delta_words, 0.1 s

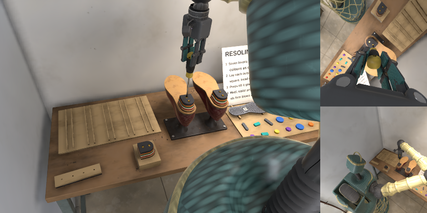R 127 429 734, -1 100 0, -66 0 75, 30. Base. Camera 822, 2 67 74, 100 -3 0

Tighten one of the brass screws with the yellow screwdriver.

R up 4 near 1 cw 4 tipright 1 close 30 B500500500
